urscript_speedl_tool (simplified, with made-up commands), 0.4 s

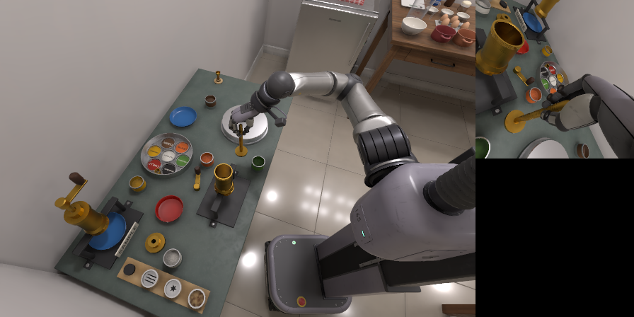R 27 581 467, 0 100 -1, -100 0 -6, 3, tips 13 31 104, 20 44 105, 5 48 105, -8 36 47. Base. Camera 1652, 2 84 54, 100 -3 0

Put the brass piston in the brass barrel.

speedl(in_tool([0.140, 0.071, -0.206, 0.01, -0.01, -0.14]), a=5)
rq_move(255)
set_thumb([0.000, 0.000, 0.000])
set_index([0.000, 0.000, 0.000])
set_middle([0.000, 0.000, 0.000])
set_ring([0.000, 0.000, 0.000])
set_base([0.000, 0.000, 0.000])
